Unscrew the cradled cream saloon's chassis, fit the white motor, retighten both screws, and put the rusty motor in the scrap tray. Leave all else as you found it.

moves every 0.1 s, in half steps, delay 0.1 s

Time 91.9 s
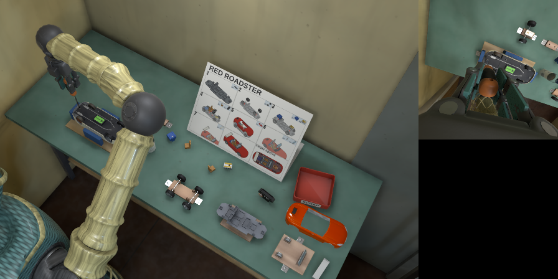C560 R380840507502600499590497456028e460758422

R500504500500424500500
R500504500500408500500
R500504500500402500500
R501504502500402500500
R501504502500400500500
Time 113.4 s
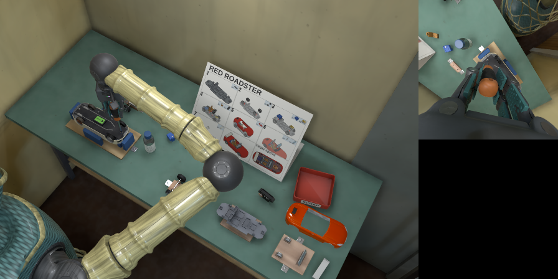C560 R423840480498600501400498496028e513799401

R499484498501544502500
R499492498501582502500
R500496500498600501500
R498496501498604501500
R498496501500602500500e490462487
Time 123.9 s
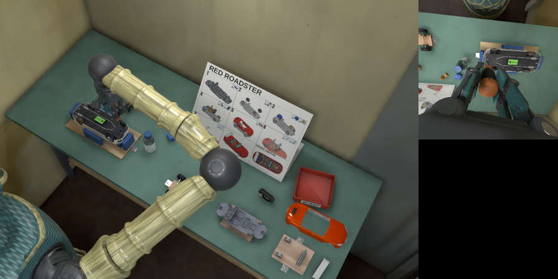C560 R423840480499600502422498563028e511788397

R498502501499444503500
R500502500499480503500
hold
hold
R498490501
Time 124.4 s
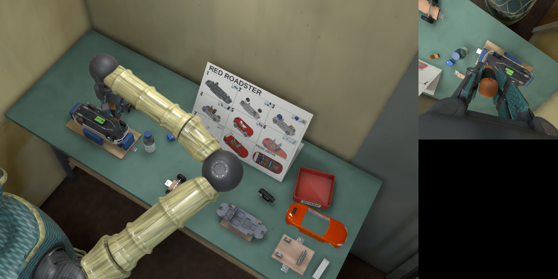C560 R423840480499600502406498533028e512793398

R500480504
R505480517498510501500
R513488536498522501500
R527490567496540502500
R538488592495554502500
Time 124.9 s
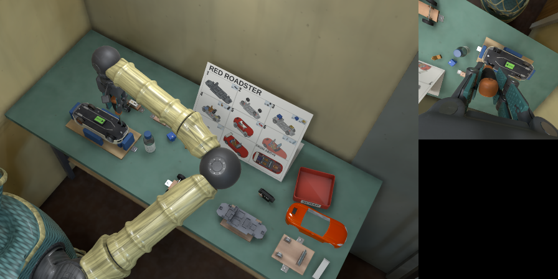C560 R425836486497600500410498544028e511791400

R542486606495560502500
R544486610495562504500
R546488611496564506500
R546494611498566505500
R544500612498566505500
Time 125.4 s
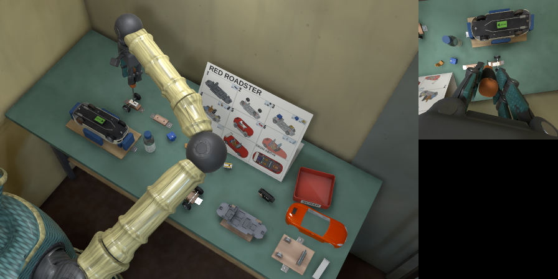C560 R437833515492600496449499586028e501789411

R543502612498564505500
R544508612500564504500
R544514612501566506500
R544526605502568505500
R539544594502566505500
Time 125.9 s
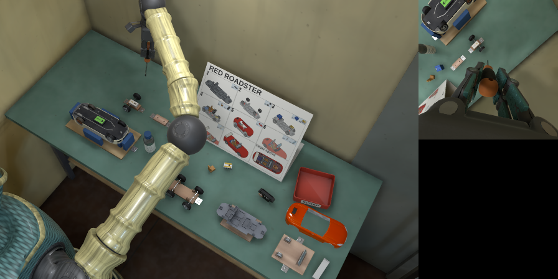C560 R449835545484599501509501600028e487792427

R525566568504560505500
R514584537504552505500
R506580515504538505500
R503570503503526503500
R500552500501514502500
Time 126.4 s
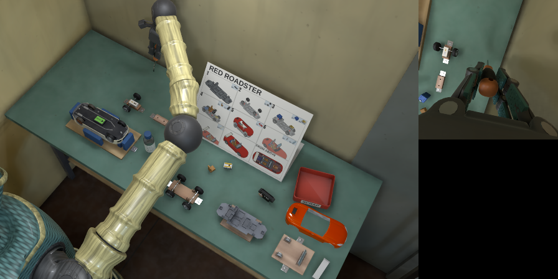C560 R455855558483598511553500585028e484802433

R497532499500506500507
R497514499
R499504498
R508502494499500498500
R517506488496500495500
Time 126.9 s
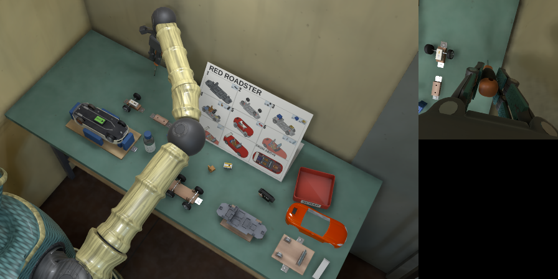C560 R455861557483598512557500582029e486805432

R525512482495500493500
R531520480493500490500
R536530478490500487500
R533534477489498485500
R533536475489500485500
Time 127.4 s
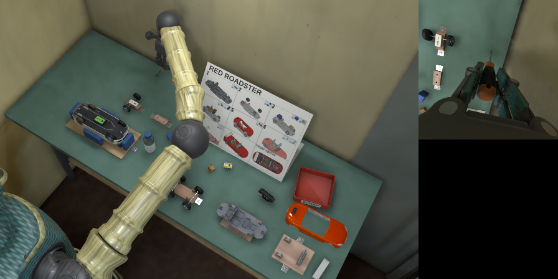C560 R463865552490599507557500582029e489804430

R536538473489500485500
R537542475492500491500
R534548478495500493500
R531552480
R525554482
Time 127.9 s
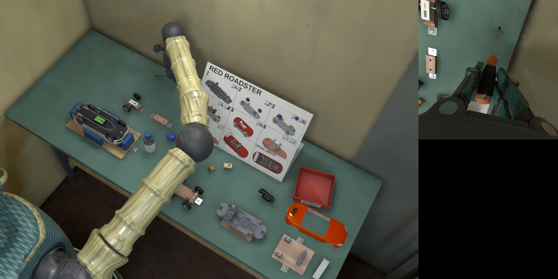C560 R472876546500600500557500582029e492806428

R520554485499500498500
R517554488
R511550491
R507540495
R503526497
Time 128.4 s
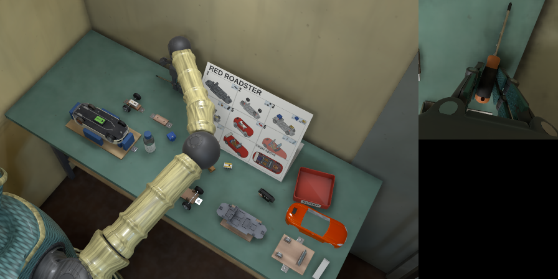C560 R477890542499600501557500582029e497812425

R502516499
R500510500
R500508500
R500506500
hold
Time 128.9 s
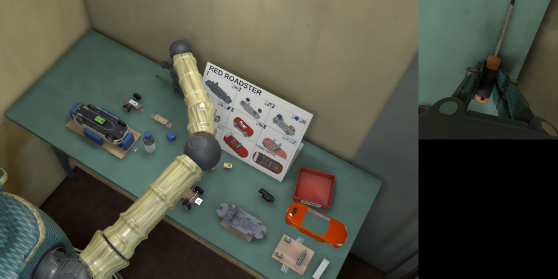C560 R477894542499600501557500582029e498814425

hold
hold
R498500501499500498510
R498500501499500498504
R498498501499500498517
hold
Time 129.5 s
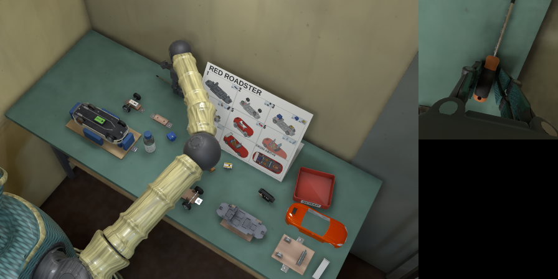C560 R477894542500600500557500582035e498814425

R500498500
hold
hold
hold
R500478500
R497452499
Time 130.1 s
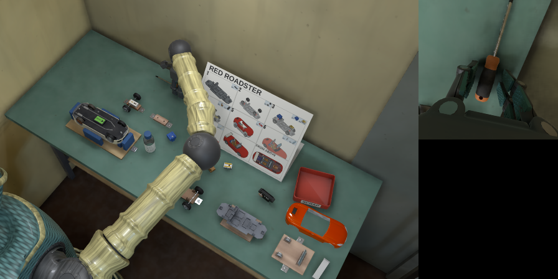C560 R477893542500600500557500582050e498814425

R489416496
R474396490500498500468
R445400478
R418424466
R398454457
